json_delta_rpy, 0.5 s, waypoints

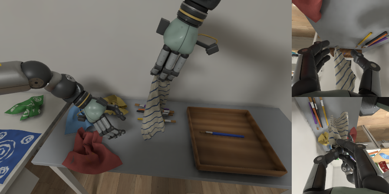R 493 -4 334, 1 34 -94, -100 0 0, 0, tips 0 -4 143, 23 -1 144, 0 12 148, -23 -1 144. L 469 138 114, -1 -68 -73, 100 -2 0, 55, tips 0 37 145, 23 -36 147, 0 -36 147, -23 -35 147. Base. Camera 139 9 550, 75 7 -65, 9 -100 0

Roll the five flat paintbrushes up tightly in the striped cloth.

{"right": {"position": {"x": -0.4, "y": 0.2, "z": 0.3}, "thumb": {"thumb_x": 0.0, "thumb_y": 8.4, "thumb_z": -4.2}, "index": {"index_x": 0.0, "index_y": 1.2, "index_z": -0.4}, "middle": {"middle_x": 0.0, "middle_y": -12.0, "middle_z": -5.0}, "ring": {"ring_x": 0.0, "ring_y": 0.1, "ring_z": 0.7}}, "left": {"position": {"x": -15.8, "y": -68.2, "z": -18.9}, "rotation": {"roll": -2.1, "pitch": -0.1, "yaw": 0.5}, "thumb": {"thumb_x": 0.0, "thumb_y": 0.5, "thumb_z": 0.0}, "index": {"index_x": 0.0, "index_y": -0.4, "index_z": 0.0}, "middle": {"middle_x": 0.0, "middle_y": -0.1, "middle_z": 0.1}, "ring": {"ring_x": 0.0, "ring_y": -0.4, "ring_z": 0.0}}, "base": {"forward": 0.2, "left": 0.0, "turn_left": 0.0}}
